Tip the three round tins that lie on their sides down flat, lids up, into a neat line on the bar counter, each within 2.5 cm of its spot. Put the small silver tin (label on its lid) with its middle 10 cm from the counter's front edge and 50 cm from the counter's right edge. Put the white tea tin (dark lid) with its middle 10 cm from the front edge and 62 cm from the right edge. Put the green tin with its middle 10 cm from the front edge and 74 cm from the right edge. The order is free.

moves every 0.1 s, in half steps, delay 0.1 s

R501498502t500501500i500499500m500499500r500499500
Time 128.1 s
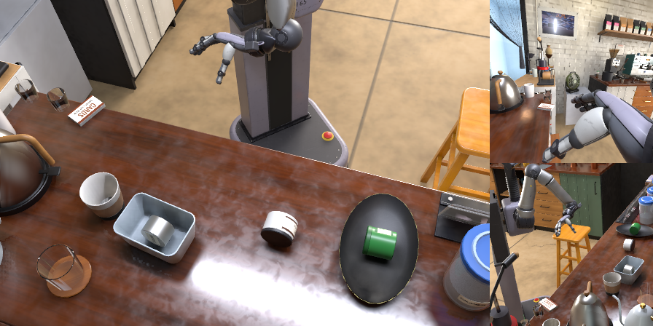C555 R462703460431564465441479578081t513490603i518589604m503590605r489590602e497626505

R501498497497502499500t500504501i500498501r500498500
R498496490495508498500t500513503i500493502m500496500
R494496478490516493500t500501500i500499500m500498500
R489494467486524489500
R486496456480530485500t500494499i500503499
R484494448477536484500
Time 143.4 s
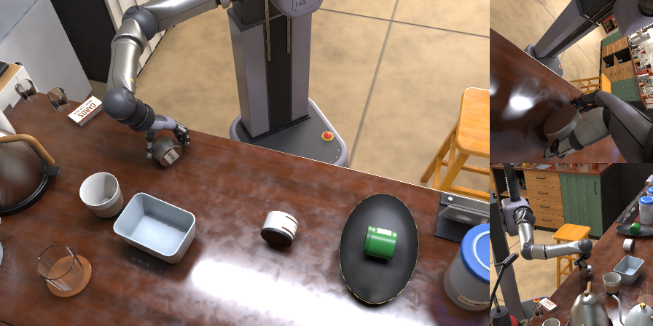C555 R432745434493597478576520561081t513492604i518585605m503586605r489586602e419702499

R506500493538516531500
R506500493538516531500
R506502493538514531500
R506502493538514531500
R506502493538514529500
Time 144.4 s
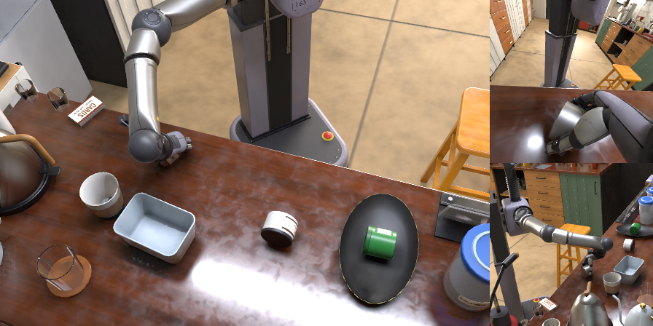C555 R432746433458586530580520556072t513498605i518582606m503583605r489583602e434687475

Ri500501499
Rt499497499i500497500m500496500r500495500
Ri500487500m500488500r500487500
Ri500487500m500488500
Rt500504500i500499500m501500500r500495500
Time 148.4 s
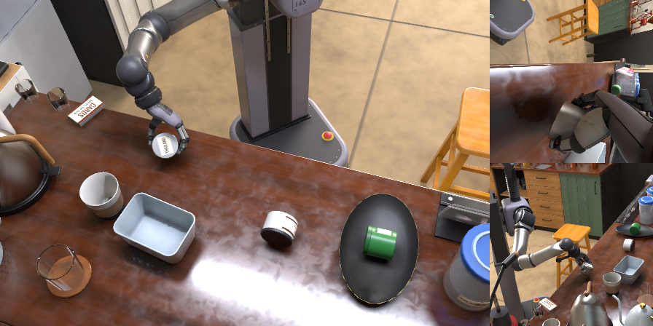C555 R433742434474582448597522487057t512504604i518573606m504574605r490573602e423728526

R503506505454520491500e527526582
R503506505453520489500e519506588
R504506505453518489500t501533495r500494499e501466592
R504508505458516491500e485432586
R502508504463516491500e477416570
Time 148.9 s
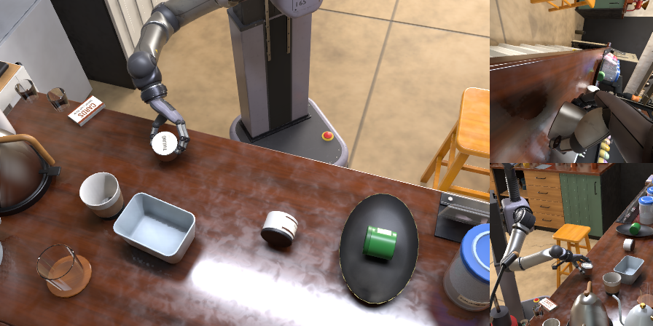C555 R433743434471563428595507468057t513504604i518573606m504574605r489573602e425727544

R502506504471512494500e482428546
R501504502479510497500e490454527
hold
hold
hold
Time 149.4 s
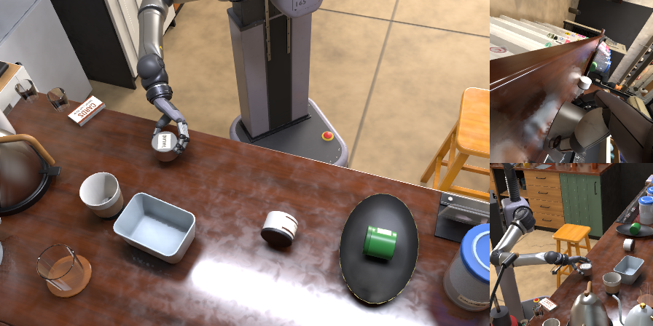C555 R433744434467551420592498461057t513504604i518573606m504574605r489573602e423717550

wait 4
R504500498
hold
hold
hold
R504500498
R504504498e497494497
R504508498e495490498
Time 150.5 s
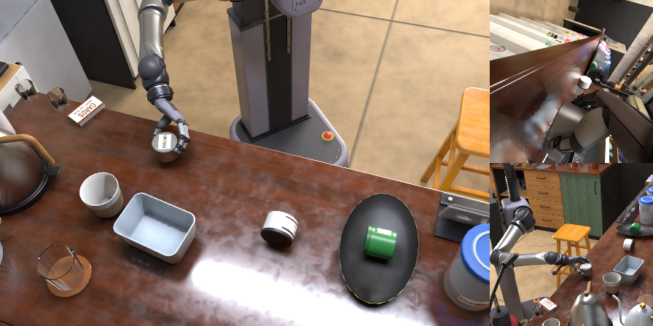C555 R433745434467551420592498461057t513504604i518573606m504574605r489573602e423717550

R502510499e493484499
R502512499e492484497
R503512501e492482497
R504514500e494486496
R503514501e496490495
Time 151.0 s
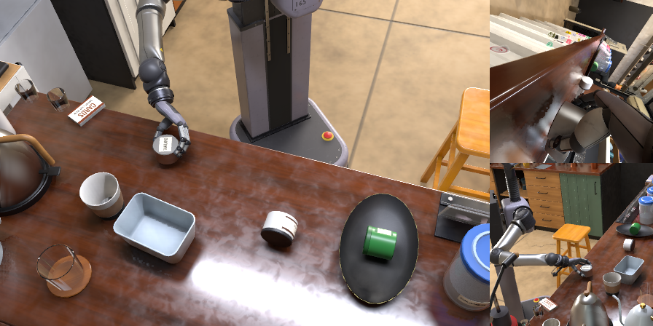C555 R433747434467551420592498461057t513504604i518573606m504574605r489573602e422714550

R503514501e496490495
R502512499e496492495
R502512499e495490494
R502514499e495490494
R503514501e496492495
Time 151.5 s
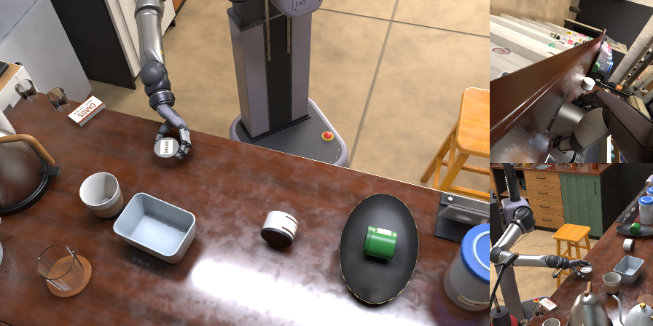C555 R433750434467551420592498461057t513504604i518573606m504574605r489573602e421712549

R502498499e500502500
Re502506499
R502496499
hold
hold
